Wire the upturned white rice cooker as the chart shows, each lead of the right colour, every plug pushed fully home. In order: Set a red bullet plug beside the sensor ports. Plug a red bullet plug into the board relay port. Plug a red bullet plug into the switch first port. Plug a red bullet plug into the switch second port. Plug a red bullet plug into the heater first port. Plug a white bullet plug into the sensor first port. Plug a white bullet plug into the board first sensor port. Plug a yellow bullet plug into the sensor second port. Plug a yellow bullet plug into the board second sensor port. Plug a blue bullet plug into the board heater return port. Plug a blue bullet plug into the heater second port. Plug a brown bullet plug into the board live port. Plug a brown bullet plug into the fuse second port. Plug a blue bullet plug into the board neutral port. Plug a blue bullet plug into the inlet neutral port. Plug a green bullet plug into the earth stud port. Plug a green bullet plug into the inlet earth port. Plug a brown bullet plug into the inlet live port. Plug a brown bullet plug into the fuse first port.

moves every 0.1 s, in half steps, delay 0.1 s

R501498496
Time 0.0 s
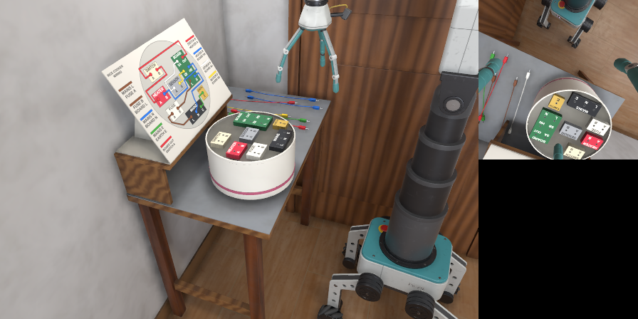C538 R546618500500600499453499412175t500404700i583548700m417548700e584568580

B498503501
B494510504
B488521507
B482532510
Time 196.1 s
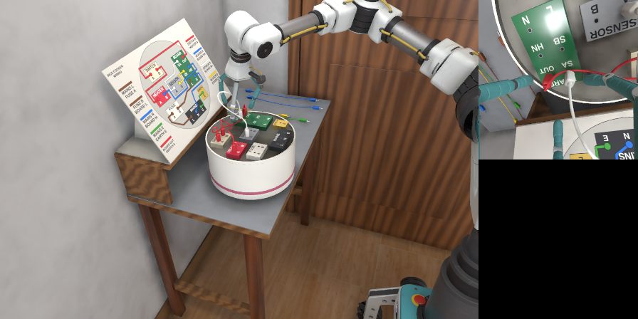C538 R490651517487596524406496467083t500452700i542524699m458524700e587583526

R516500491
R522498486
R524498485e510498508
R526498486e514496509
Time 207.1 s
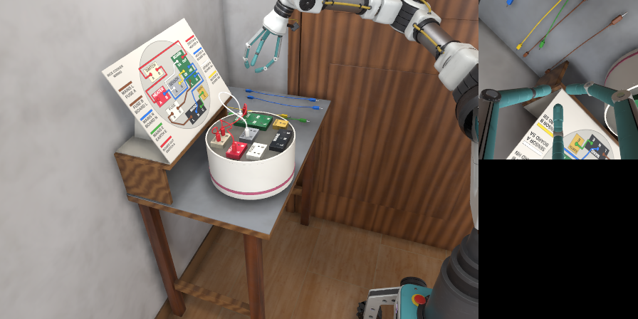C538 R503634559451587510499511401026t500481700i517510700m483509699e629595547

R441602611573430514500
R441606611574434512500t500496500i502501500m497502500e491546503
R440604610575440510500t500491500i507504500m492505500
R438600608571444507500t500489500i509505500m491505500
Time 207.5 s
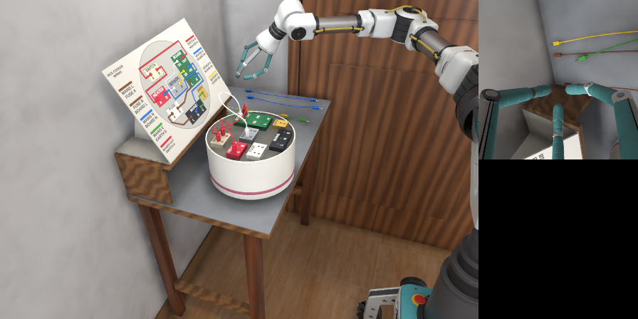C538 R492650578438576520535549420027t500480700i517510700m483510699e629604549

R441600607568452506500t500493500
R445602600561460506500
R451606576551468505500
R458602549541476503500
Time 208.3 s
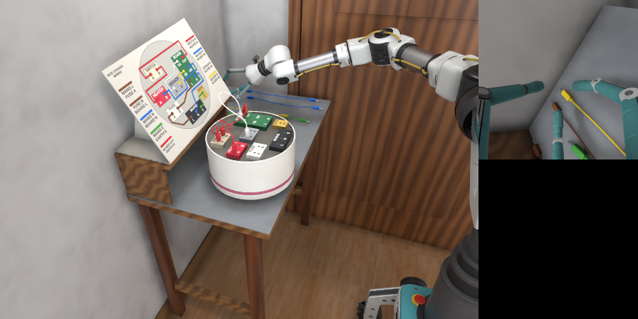C538 R475682604426559530555580478048t500470700i526515700m474515699e614619545

hold
hold
Rt500501500i499499500
R494502494500504500500t500506500i494497500m505497500
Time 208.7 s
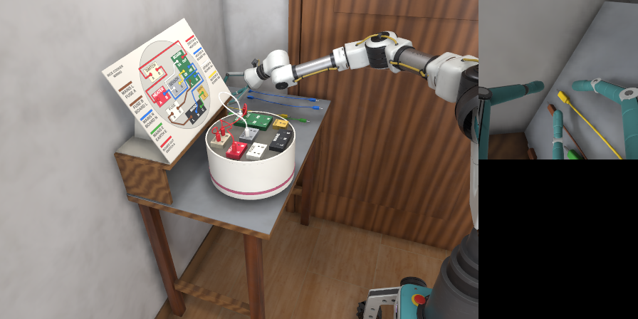C538 R474685604425559531555581478048t500470700i526515700m474515699e612621544

R484510490500508500500t500512500i489494500m510494500
R473518485500514500500i495497500m510495500
R470526483500518500500i495497500m504498500
R475528487t500502500i496498499m502499500
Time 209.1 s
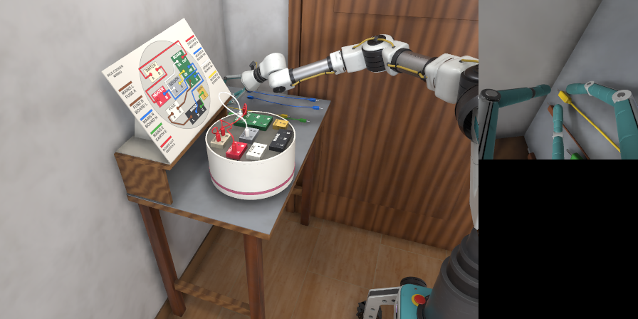C538 R471687603427559534554581476026t500481700i518510700m483510699e609623543

R484528492t500506498i490494497m507496498
R491522495t500502500i498499500m501499500
R497516497t500505499i495497499m505497499
R499512496t500500501i501501501m499500501
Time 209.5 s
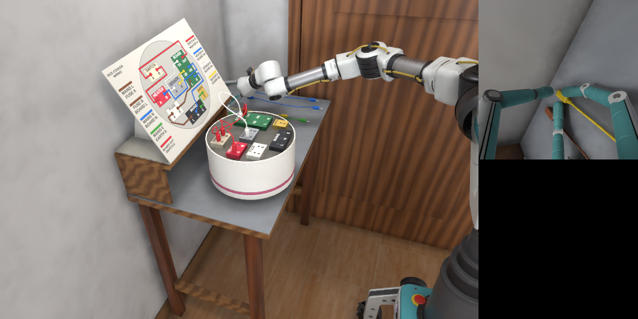C538 R468692603429559538552581473016t500485699i512507699m487508699e605627541

R501508496t500503501i497498501m503499501
R503504497t500499501i501501501m499501501
Rt500504498i494497498m506497498
Rt500509497i488494496m512494496
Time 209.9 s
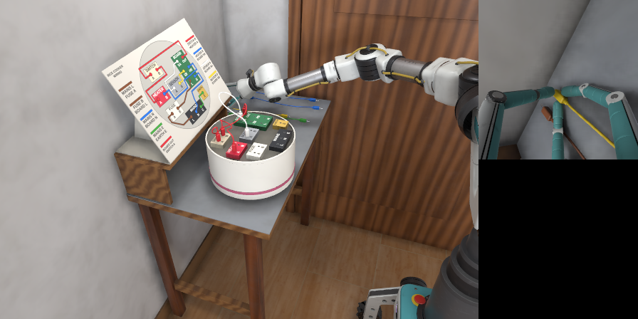C538 R468694603428559538552581473014t500487700i511506700m487507700e604628540

Rt500512496i485492494m515492494
Rt500508498
Rm514494495
R504494495
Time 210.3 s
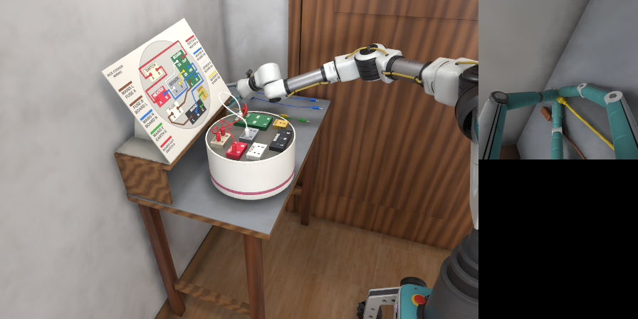C538 R468694603428559538552581473005t500495697i509503699m489504699e604629540

R504488493i486494495
R506472494
R511452493
R513434492
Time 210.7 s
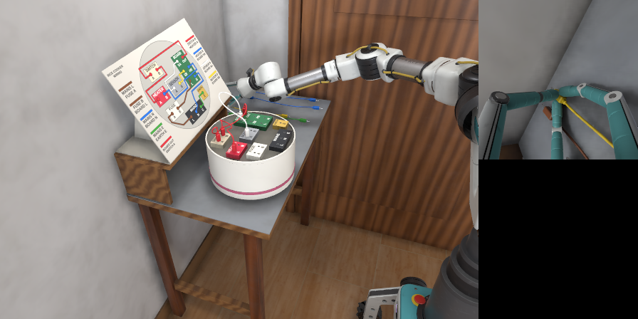C538 R468693603429559538552581473005t500494697i509503699m489504699e604628540

R513428492501500498500e513458511
R511444493m515494495
R506468494
R504488495
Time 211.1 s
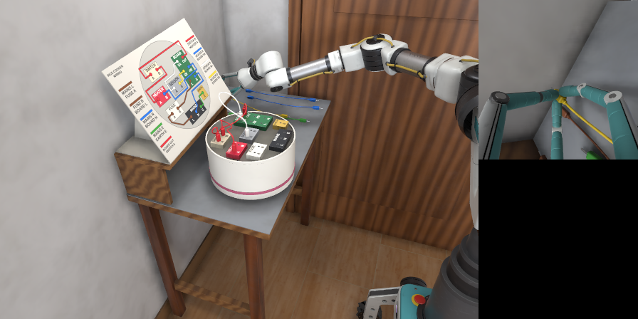C538 R470682602429559538553581473005t500494697i509502699m489504699e608622543

hold
hold
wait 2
R510490491490510505500
R518482483478522508500t500506498i485495494
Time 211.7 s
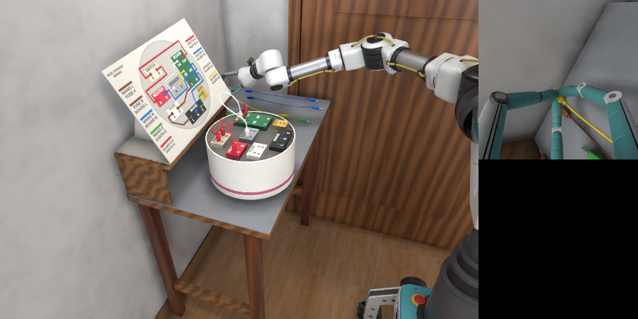C538 R470681602429559538553580473005t500494697i509502699m489504699e608621543

R532470473459540514500
R540460463447554518500
R553450457439564524500
R560440453437568525500
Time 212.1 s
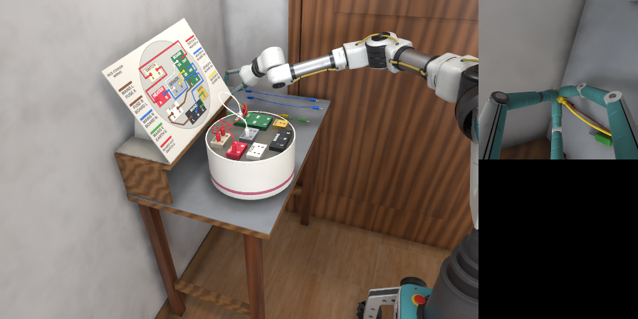C538 R474678599432562540541576450005t500495697i509503699m489504699e613621545

R572430448436572527500t500505498
R580420443438574528500
R593414436440574526500e564474515
R605406434440576526500m515494494
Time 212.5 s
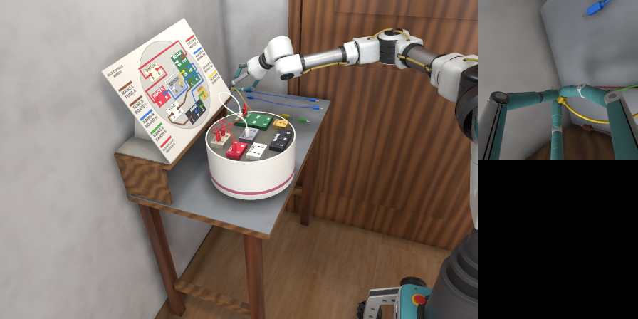C538 R485668592439567542502555417005t500495697i509502699m489504699e622619548

R610400436442576529500i485494494m516493494
R611396440444578530500t500506498
R604396442446580528500i484494494
R596396440448580529500
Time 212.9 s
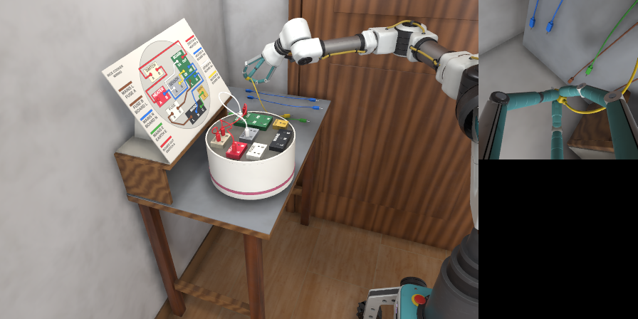C538 R504653582446571545457522412004t500495697i509502699m489504699e635614550

R586400432450582530500t500505498i485495494
R580404426454582531500m515494494
R567414415456584531500i486496495e490472499
R555424405458584532500
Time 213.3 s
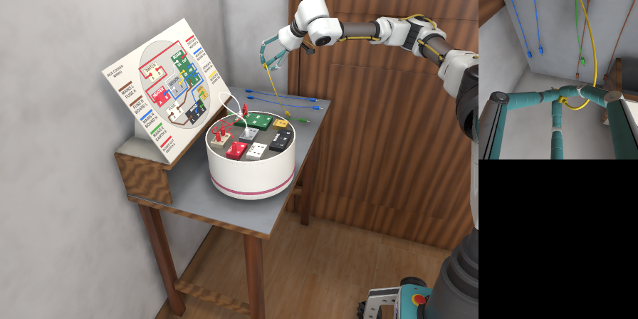C538 R520637572454575547421489440004t500495697i509502699m489503699e639611550

R543434390459586533500i485495495m516494494
R533446378459586533500i484495494
R520460365461588533500e420474488
R510474358465588535500e416450480
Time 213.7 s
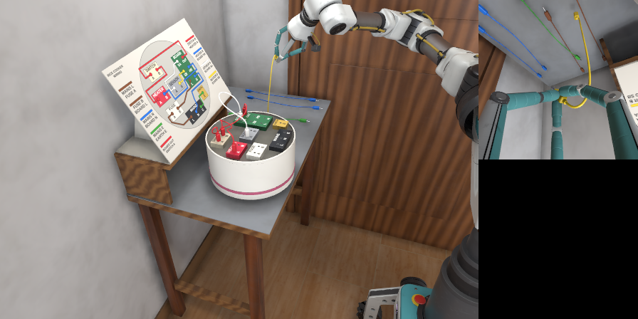C538 R529627556462578549408463488004t500495697i509502699m489504699e633606549

R499486352468588533500t500504499e418428474
R489490351471588535500i485496494e416400461
R482494353471590535500m516495494
R471498360473590535500i486496495m515495494
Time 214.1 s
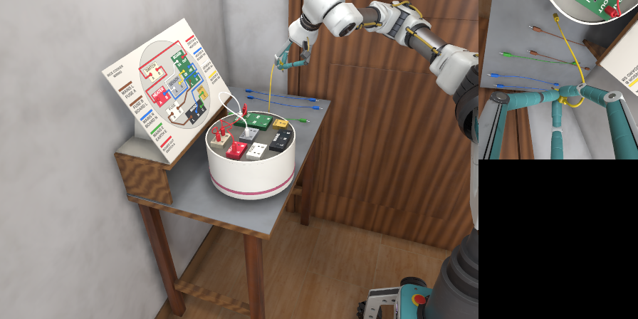C538 R530624532471581551424448540004t500495697i509502699m489503699e619596545

R454508368477590537500t500503499i486497495m514495495
R435520379480584533500i487497495m514496495e424358407
R419526395487566527500t500502499e436346394
R413530414491546520500i487498496m513496495e445366395
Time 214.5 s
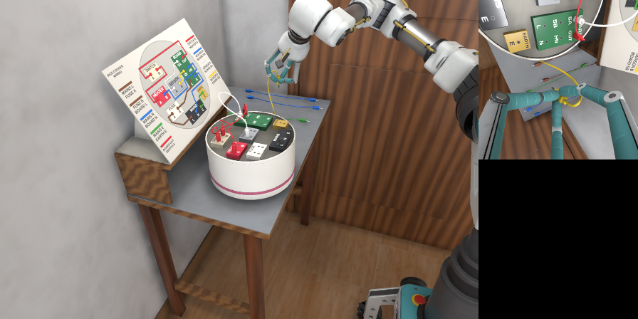C538 R523626509481583552464445575004t500495697i509502699m489504699e600583534

R417542428494528513500
R422556436t500504499i485497495m515495494
R438564445t500505499i484496494m516495494
R451564452i483495494
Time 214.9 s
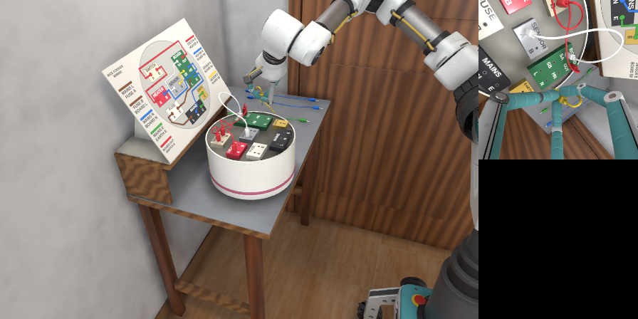C538 R509633496486584553486445583005t500495697i509502699m490504699e589566518

R463560464t500504499i485496494
R474550472t500502499i486497495m514496495
R485532482t501500500i489499496m512497496e482516492
R493514489t500499500i490499497m510498497e492504493
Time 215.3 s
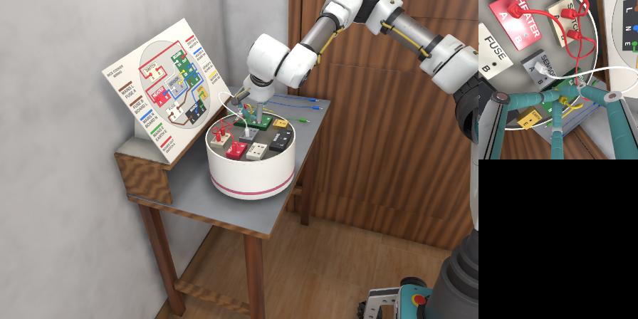C538 R502644490485584552486446583004t500496697i509503699m490504699e580571513

R497502495499498502500e498502499
Rt500502500i489497497m510496497
Rt500504499i488496496m512495496
R503496497i487495495
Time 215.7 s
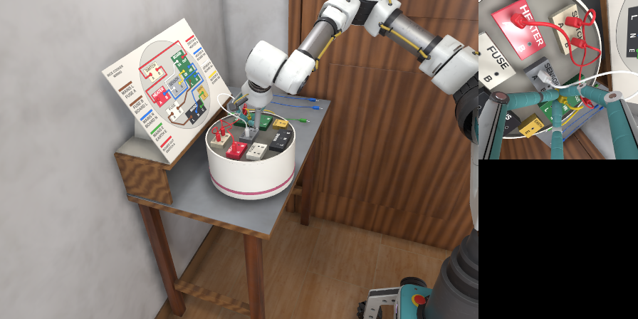C538 R501646489485584552486446583005t500494698i510503699m489504699e579571512

Rt500503499i489497496m511496496
Rt500501500i491498497m509498497
Ri492499498m508498498
Rt500499500i493499498m506499498
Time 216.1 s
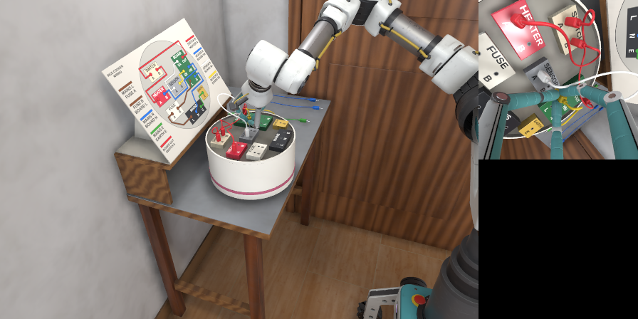C538 R500646489484584552486446583005t500495698i510502699m489503699e579571512

Rt500499501i494500499m506499499
Rt500498501i495500499m505500499
hold
hold
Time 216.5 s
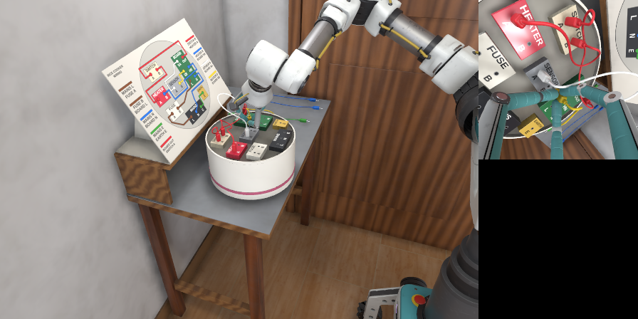C538 R501646489484584552486446583007t500493699i510503700m489504700e579571512

hold
Rt500497501i499502500m503501500
R504500499503502497500
R508504503504502495500i498502499m504501499
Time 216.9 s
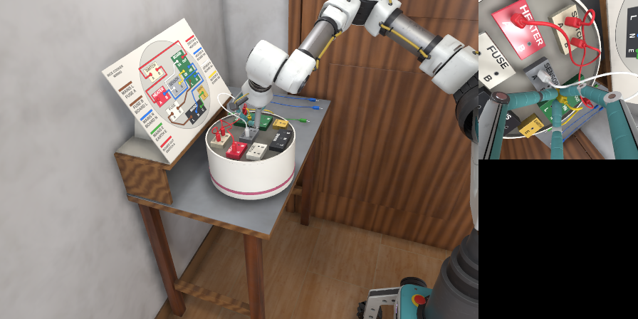C538 R501646489484584552486446583007t500493699i510503700m489504700e579571512

R508508501i497501499m505500499
R508510501i496501499
R504510499i495500499m505500499
R503510499m505500498
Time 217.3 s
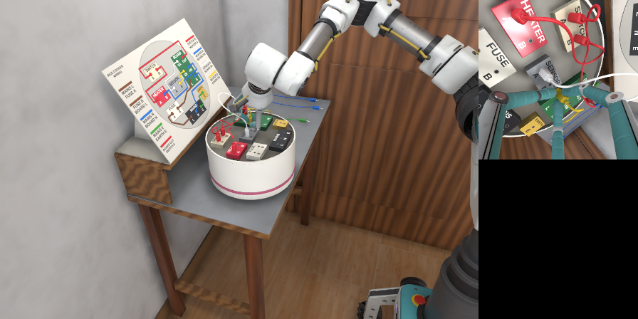C538 R501647489486584553486445582011t500490700i511506700m489505700e579572512

R503510499i495499498
R503508497i494499498m506499498
R503506497i494498498
R501508496i493498498m506499498
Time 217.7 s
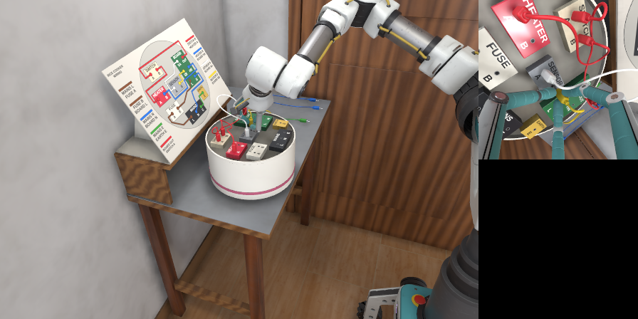C538 R502649489487583553486445582011t500490700i511507700m490506700e578573512

Ri493497498m507499498
hold
Ri493497498m507499498
hold
